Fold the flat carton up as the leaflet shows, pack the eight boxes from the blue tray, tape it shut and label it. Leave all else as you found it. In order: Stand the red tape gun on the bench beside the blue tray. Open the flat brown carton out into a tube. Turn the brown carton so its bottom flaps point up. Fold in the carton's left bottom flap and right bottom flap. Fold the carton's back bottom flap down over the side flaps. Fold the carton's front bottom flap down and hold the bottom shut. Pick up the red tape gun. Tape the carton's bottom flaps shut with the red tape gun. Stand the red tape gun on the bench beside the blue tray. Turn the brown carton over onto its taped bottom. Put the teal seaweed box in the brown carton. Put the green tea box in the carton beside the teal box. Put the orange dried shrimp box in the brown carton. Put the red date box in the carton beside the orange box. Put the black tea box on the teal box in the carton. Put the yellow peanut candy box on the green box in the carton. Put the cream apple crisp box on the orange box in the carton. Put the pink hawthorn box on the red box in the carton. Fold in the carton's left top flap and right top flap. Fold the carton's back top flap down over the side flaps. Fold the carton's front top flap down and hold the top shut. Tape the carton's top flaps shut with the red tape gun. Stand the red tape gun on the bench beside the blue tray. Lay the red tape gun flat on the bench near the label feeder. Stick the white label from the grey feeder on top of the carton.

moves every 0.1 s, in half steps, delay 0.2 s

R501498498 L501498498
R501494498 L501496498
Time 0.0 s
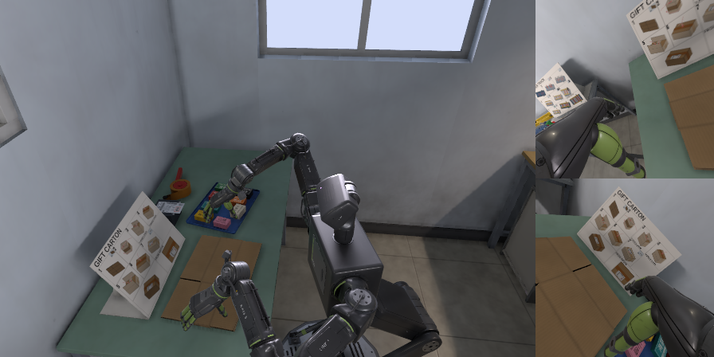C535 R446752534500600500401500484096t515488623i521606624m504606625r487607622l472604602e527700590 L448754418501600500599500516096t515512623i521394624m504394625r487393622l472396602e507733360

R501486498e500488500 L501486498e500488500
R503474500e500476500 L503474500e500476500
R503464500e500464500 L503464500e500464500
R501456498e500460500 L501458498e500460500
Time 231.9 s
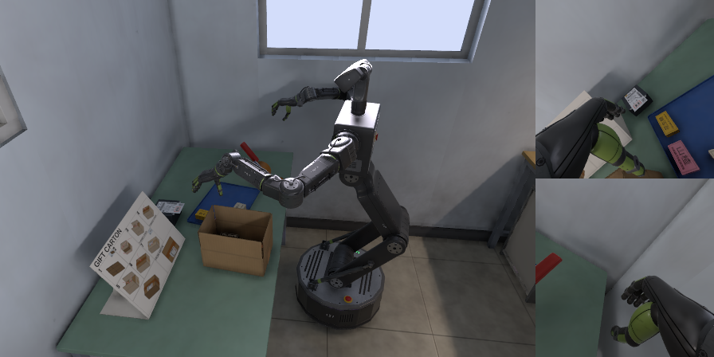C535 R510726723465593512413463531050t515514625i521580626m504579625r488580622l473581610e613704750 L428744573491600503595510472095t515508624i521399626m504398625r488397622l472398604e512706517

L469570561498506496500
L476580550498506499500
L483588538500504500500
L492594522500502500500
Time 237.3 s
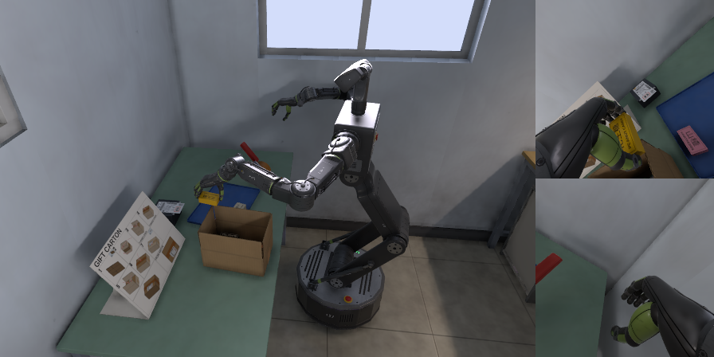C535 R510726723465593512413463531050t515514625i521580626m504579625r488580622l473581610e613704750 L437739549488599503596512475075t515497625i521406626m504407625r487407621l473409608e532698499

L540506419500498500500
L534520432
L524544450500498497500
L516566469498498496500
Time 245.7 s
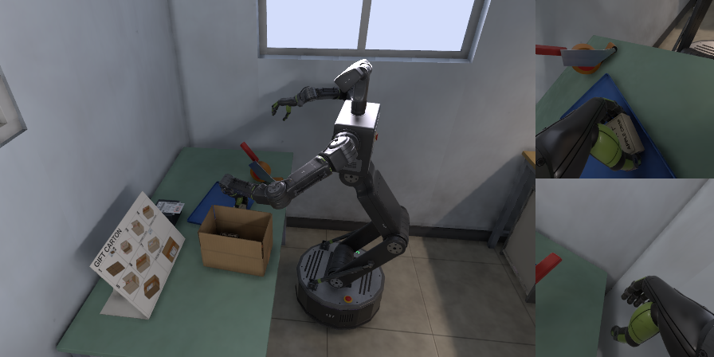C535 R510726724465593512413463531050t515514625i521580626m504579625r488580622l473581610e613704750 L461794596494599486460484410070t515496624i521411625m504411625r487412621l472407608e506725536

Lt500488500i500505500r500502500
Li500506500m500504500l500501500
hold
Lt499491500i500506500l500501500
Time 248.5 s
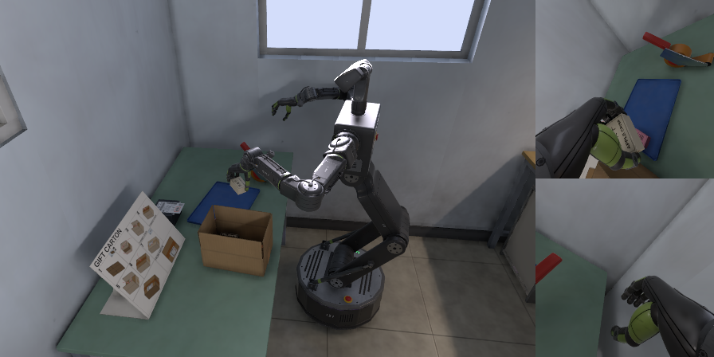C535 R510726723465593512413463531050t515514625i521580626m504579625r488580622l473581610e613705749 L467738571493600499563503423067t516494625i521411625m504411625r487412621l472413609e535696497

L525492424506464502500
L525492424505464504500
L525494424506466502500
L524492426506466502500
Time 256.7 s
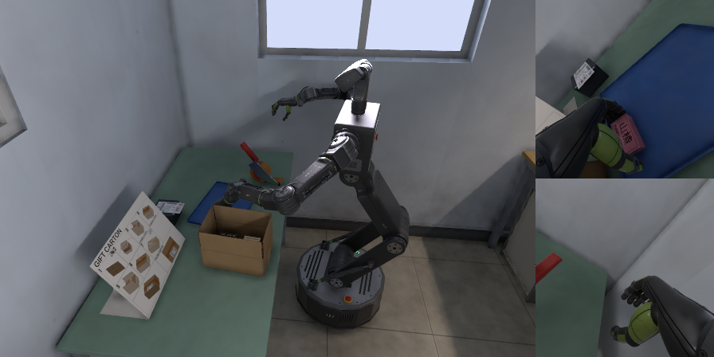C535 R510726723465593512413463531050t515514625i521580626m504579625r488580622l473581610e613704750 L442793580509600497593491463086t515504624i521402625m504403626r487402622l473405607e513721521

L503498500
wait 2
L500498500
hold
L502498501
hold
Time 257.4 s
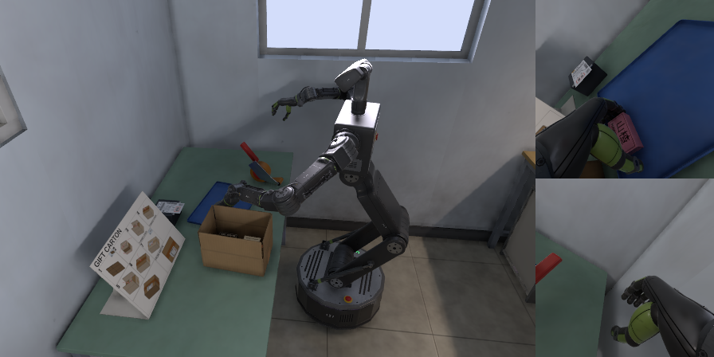C535 R510726723465593512413463531050t515514625i521580626m504579625r488580622l473581610e613704750 L442794580508600497593491464086t515504624i521402625m504403626r487402622l473405607e513721521

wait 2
Lt500488500i500512500m500511500r500512500l500506502
hold
Lt500489500i500511500m500511500r500512500l500506502
Lt500499500i500499500m500500499r500504500l499501500
Lt500495500i500501500m500499499r500501500l499499499
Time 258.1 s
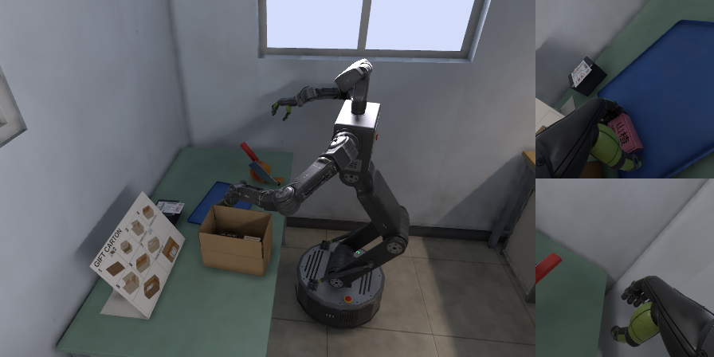C535 R510726723465593512413463531050t515514625i521580626m504579625r488580622l473581610e613704750 L442794580508600497593491464068t515495625i521412625m504412626r487412622l474414610e513721521

Lt500489500i500503500m500500499l499498499
Lm500502500r500502500
Lt500488500i500507500m500505500l499499498
hold
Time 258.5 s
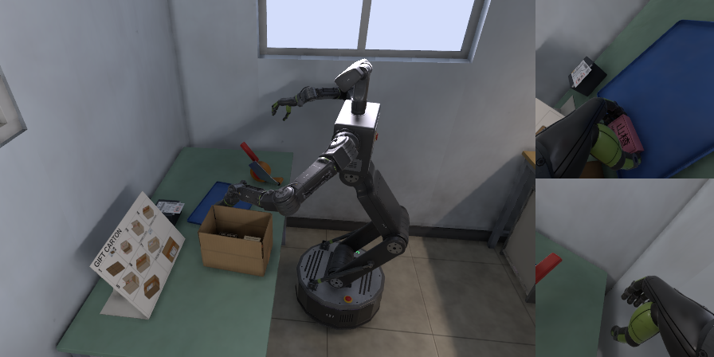C535 R510726723465593512413463531050t515514625i521580626m504579625r488580622l473581610e613704750 L442794580508600497593491464067t516494625i521412625m504411625r487413622l474417611e513721521

L501496498
L501470498
L500426500
L501396498t499489500
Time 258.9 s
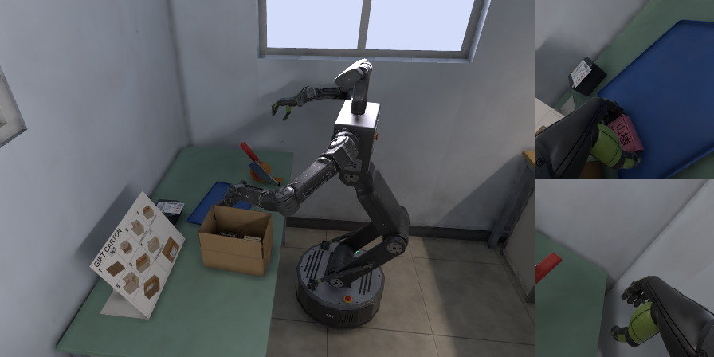C535 R510726723465593512413463531050t515514625i521580626m504579625r488580622l473581610e613704750 L442794580509600497593491464065t516493625i521413625m504413625r487413622l473416609e513720521

L505388494
L510390485500498503500
L515394476500496506500
L521398466504496508500e531456458
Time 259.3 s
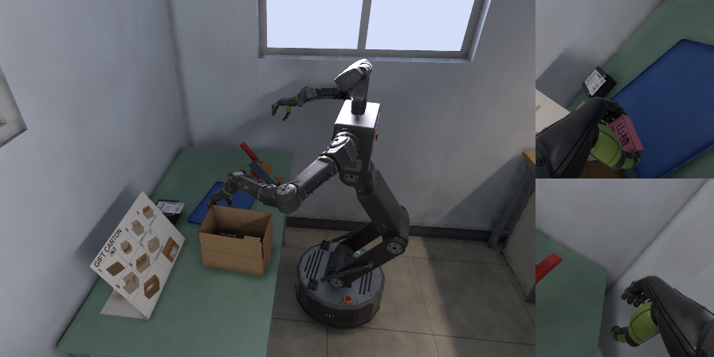C535 R510726723465593512413463531050t515514625i521580626m504579625r488580622l473581610e613704749 L443772579508600497593492464065t516494625i521413625m504413625r487413622l473416609e515712515

L528404455505494510500e539454454
L531414445502494510500
L535426438502494510500
L541440430504494508500
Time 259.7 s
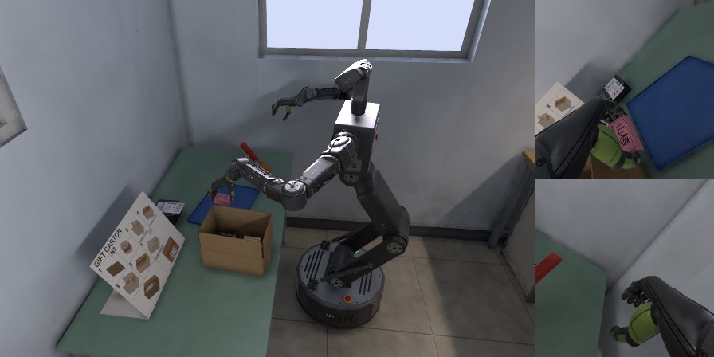C535 R510726723465593512413463531050t515514625i521580626m504579625r488580622l473581610e613705750 L447751570501600500595499468065t516494625i521413625m504413625r487413622l473416609e523703505

L546456421504494508500
L548472412502496507500
L552484408500498506500
L555488405500496506500
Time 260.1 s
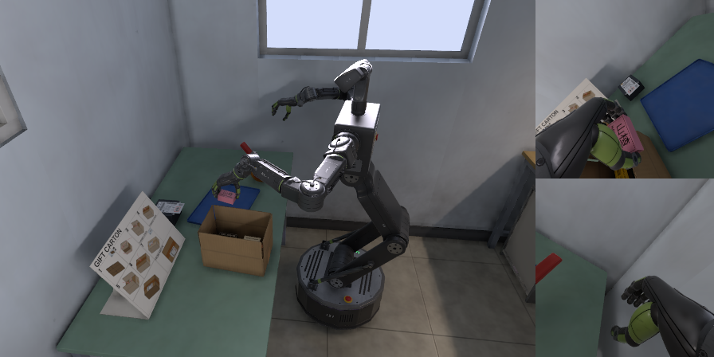C535 R510726723465593512413463531050t515514625i521580626m504579625r488580622l473581610e613705750 L455740554494600502596506472065t516494625i521413625m504413625r487413622l473416609e541694494

L554490402502496507500
L552496408
L548506415502498501500e576474497
L538524430498496496500
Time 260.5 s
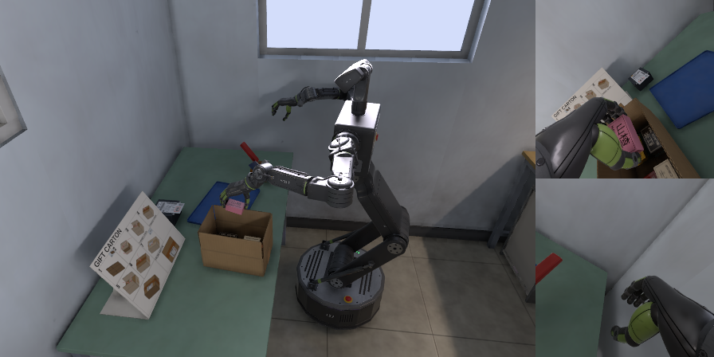C535 R510726723465593512413463531050t515514625i521580626m504579625r488580622l473581610e613705750 L466738533489599503596511474065t516494625i521413625m504413625r487413622l473416609e563683489

L524546450496498489500
L512572471496498480500
L502592488495500475500
L497600500494500474500
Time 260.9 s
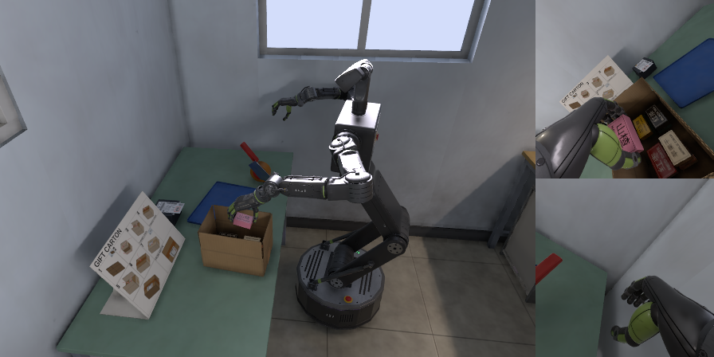C535 R510726723465593512413463531050t515514625i521580626m504579625r488580622l473581610e613704749 L473745520494600502597506476065t516494625i521413625m504413625r487413622l473416609e568682489

L497600503494500476500
L499594502494500482500
L499582502496500489500
L500572503498500493500
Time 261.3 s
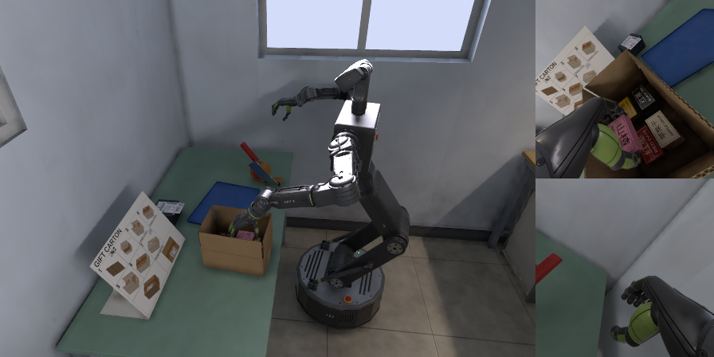C535 R510726723465593512413463531050t515514625i521580626m504579625r488580622l473581610e613704750 L474767519513599498596487476065t516494625i521413625m504413625r487413622l473416609e554687490

L502564501
L502546501
L502520501
hold
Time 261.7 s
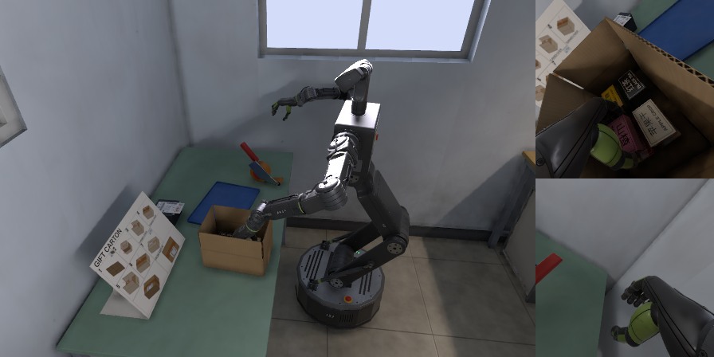C535 R510726723465593512413463531050t515514625i521580626m504579625r488580622l473581610e613704750 L474783519518598497595482476065t516494625i521413625m504413625r487413622l473416609e548692492

hold
hold
hold
L502496501
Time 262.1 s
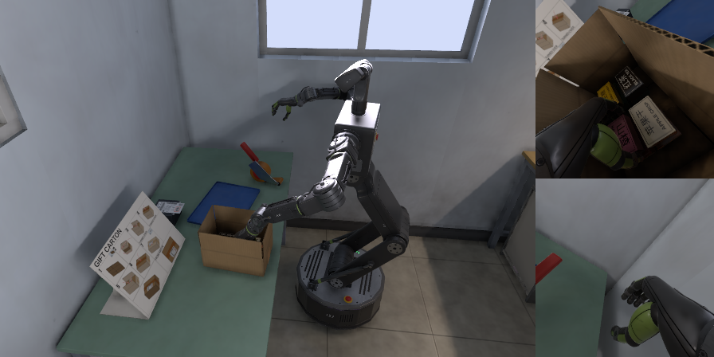C535 R510726723465593512413463531050t515514625i521580626m504579625r488580622l473581610e613704750 L474785519517598496596482476065t516494625i521413625m504413625r487413622l473416609e547692492

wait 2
Lt500494500i500503500m500502500r500501500
Lt500501500i500501500m500501500r500501500
Lt500502500i500498500m500498500r500498500l500498500
Lt500504500i500495500m500495500r500495500l500496500
Lt500505500i500493500m500492500r500492500l500489498
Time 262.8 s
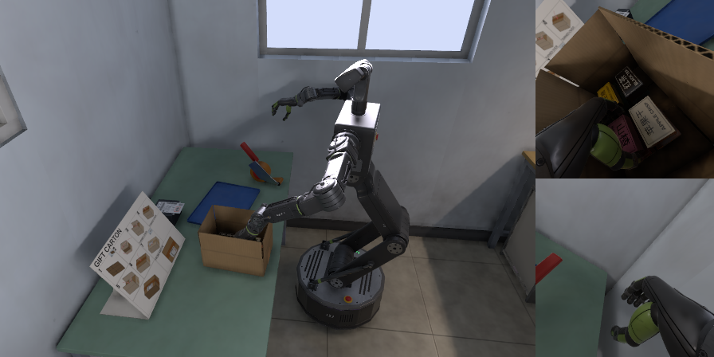C535 R510726723465593512413463531050t515514625i521580626m504579625r488580622l473581610e613704750 L474785519517598496596482476068t516496625i521413625m504413625r487413622l473415609e548692492

Lt499506500m500493500l500490498
Lt499503500m500495500l500494498
hold
Lr501500500
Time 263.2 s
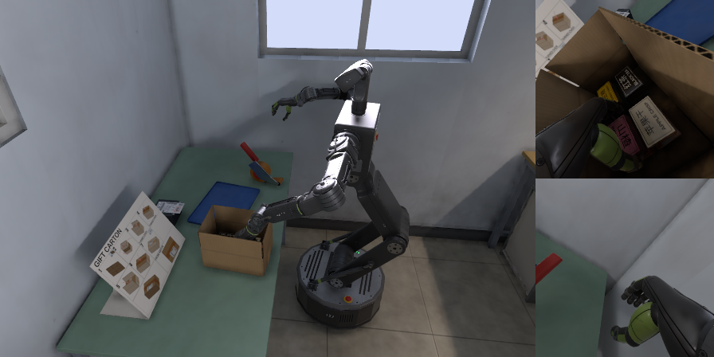C535 R510726723465593512413463531050t515514625i521580626m504579625r488580622l473581610e613704750 L474784519517598496596482476081t515502625i521406625m504405625r487405622l473405607e548692492

L502496501
Lm500501500
hold
L502478501
L502442501
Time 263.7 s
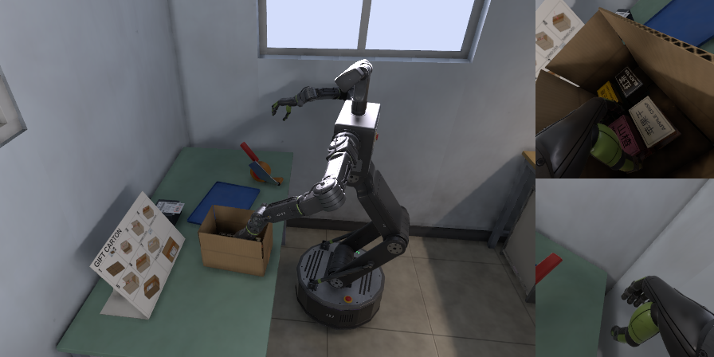C535 R510726723465593512413463531050t515514625i521580626m504579625r488580622l473581610e613704750 L474784519517598496596482476081t515501625i521406625m504404625r488405622l473407608e548692492

L503414500500500506500
L503402500502500513500e553474490
L506398500504500520500
L506396500506500526500
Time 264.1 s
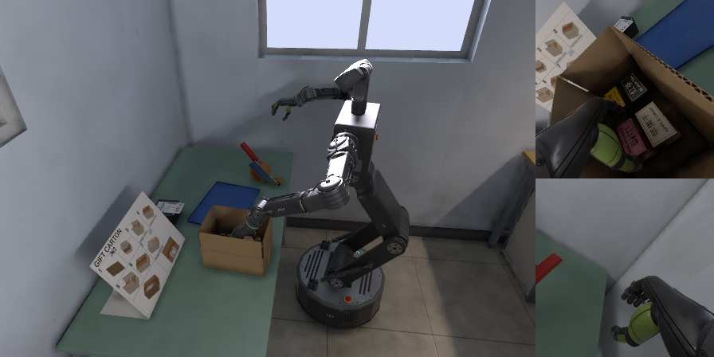C535 R510726723465593512413463531050t515514625i521580626m504579625r488580622l473581610e613705750 L473771519514599497596485476081t515501625i521406625m504405625r488405622l473407608e555687490

L507394498507500529500
L507394498507500529500
L506418500506500524500
L502460501
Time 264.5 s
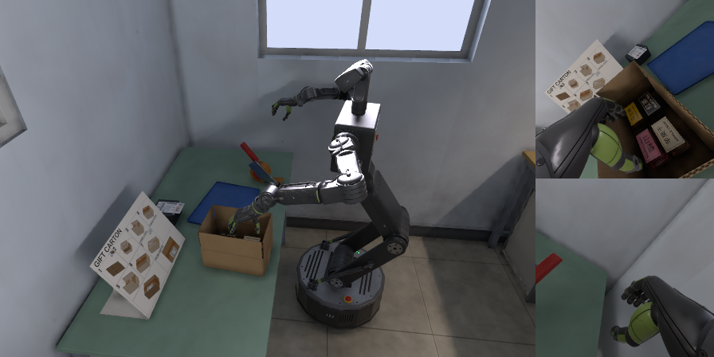C535 R510726723465593512413463531050t515514625i521580626m504579625r488580622l473581610e613705750 L474749519494600501597506476081t515501625i521406625m504405625r488405622l473407608e570680489

Le507506498
hold
L500500500500500500500
hold
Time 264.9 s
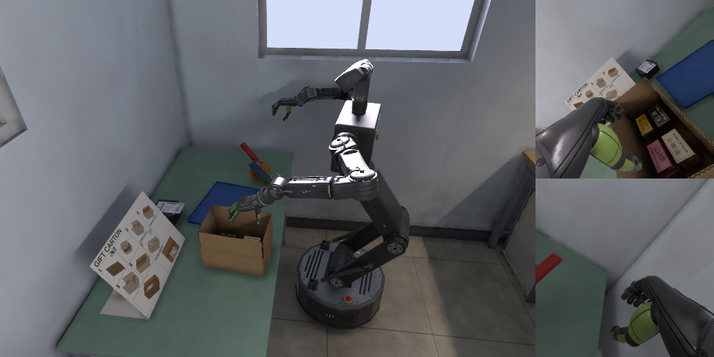C535 R510726723465593512413463531050t515514625i521580626m504579625r488580622l473581610e613704750 L474741519487599504596514476081t515501625i521406625m504405625r488405622l473407608e574680489

B500502503
B502508511
B504517523
B505527536
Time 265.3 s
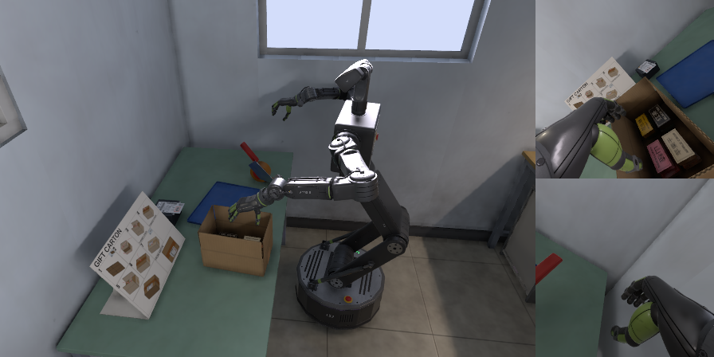C535 R509726722465593512412463531050t515514625i521580626m504579625r488580622l473581610e611704749 L474741518486599503596514477081t515501625i521406625m504405625r488405622l473407608e575680488

B506536547
B506543557
B507548564
B507552570
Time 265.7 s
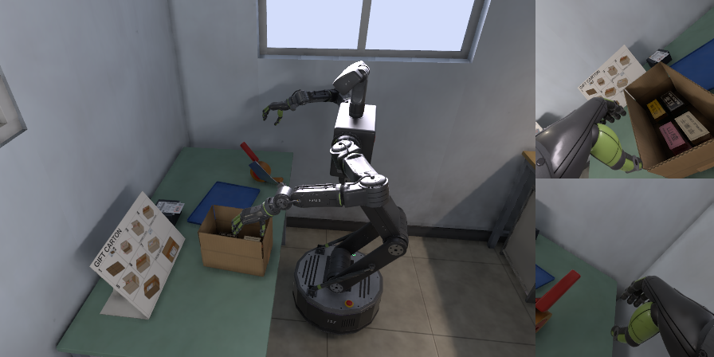C535 R491726700464593507409463520050t515514625i521580626m504579625r488580622l473581610e585705736 L481741492486599502598514488081t515501625i521406625m504405625r488405622l473407608e585681472

R503498503502502501500 B508555574
B508556577
R503498497500500500500 B508556576
B507555574
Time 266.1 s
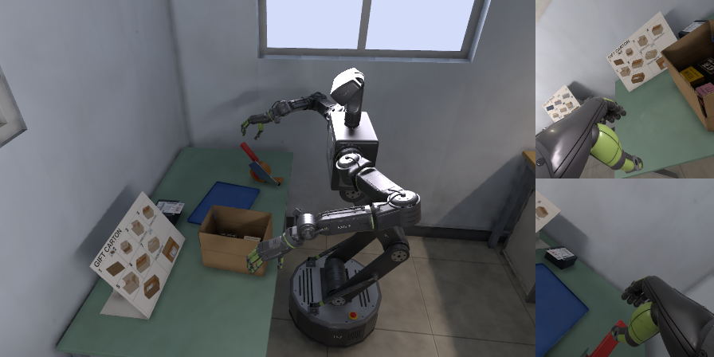C535 R465726653462593500407462500050t515514625i521580626m504579625r488580622l473581610e549705708 L500741448486599499599514510081t515501625i521406625m504405625r488405622l473407608e608680451

B507552569
B507547563
B506541555
B505533546
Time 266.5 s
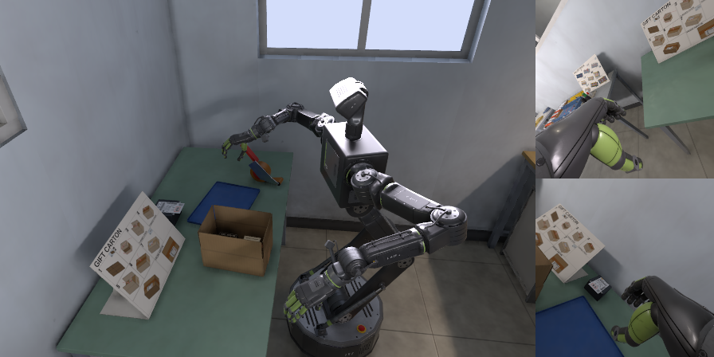C535 R451726600464593492409463480050t515514625i521580626m504579625r488580622l473581610e521705674 L530741408487599496594514531081t515501625i521406625m504405625r488405622l473407608e633680436

B504525535
B503516522
B502507510
hold
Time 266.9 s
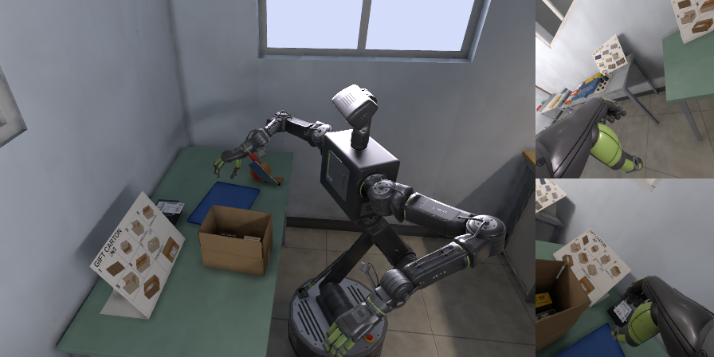C535 R448726569465593488413463468050t515514625i521580626m504579625r488580622l473581610e510704655 L551741389487599494589514543081t515501625i521406625m504405625r488405622l473407608e647680431

hold
hold
hold
L501502496
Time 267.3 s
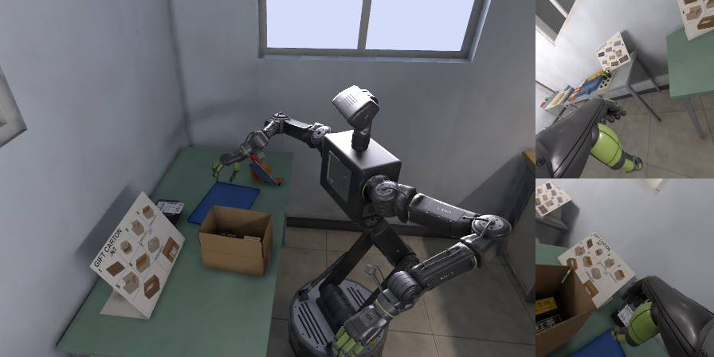C535 R447726569465593487413463468050t515514625i521580626m504579625r488580622l473581610e509705655 L552741389488599494589514544081t515501625i521406625m504405625r488405622l473407608e647680430

hold
hold
hold
R493504496503496497500t500504500i500496500m500496500r500496500l500498500 L463508529504508498500t500504500i500495500m500496500r500495500l499493497
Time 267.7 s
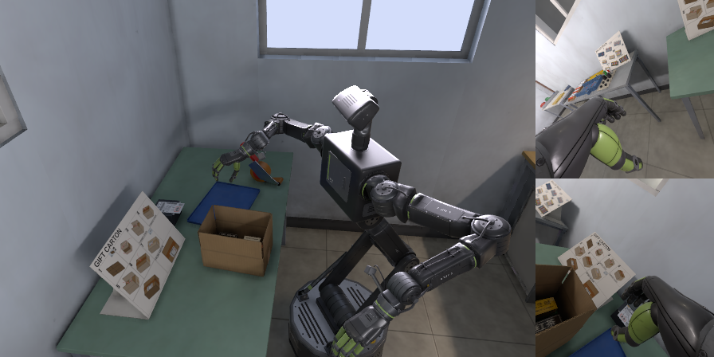C535 R448726568465593487413463468050t515514625i521580626m504579625r488580622l473581610e509705654 L552741388487599494589514544081t515501625i521406625m504405625r488405622l473407608e647680430

R488508490506490492500t500512500i500488500m500488500r500488500l500490500 L428518554510514498500t500511498i500491499m500489500r500488500l499488494
R482510487508488491500t500512500i500488500m500488500r500488500 L413520565511518496500m500489500
R482510487506488492500t500512500i500487500m500488500r500488500l500490500 L416516568510518498500i500493499
R485510487506488492500t500504500i500494500m500495500r500494500l500491500 L419512570508518499500
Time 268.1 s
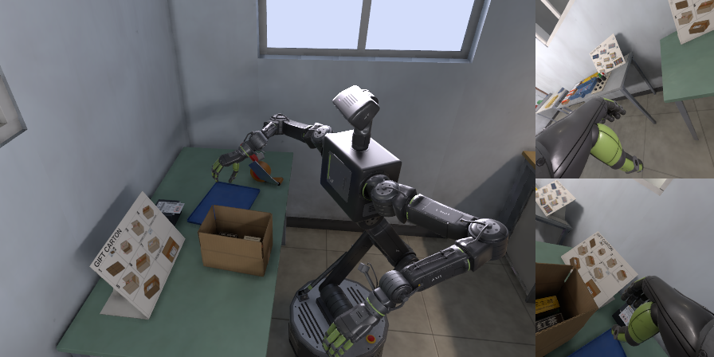C535 R446727566469594488413467462037t515521625i521573626m504572625r488573622l473576610e507706652 L543744396489599499592511538094t515508624i521399625m504398625r488397622l473400604e640684424

R486508488506488492500t500504500i500495500m500496500r500496500l500495500 L424508574507518498500
R488508490508488494500t500503499i500497499l500496499 L427502580505518497500
R488508490508488494500t501513497i500492498m500496499 L429500581504516498500
R486508488506488492500t500504499i500497499m500499500r500499500l500499500 L430498582503516500500
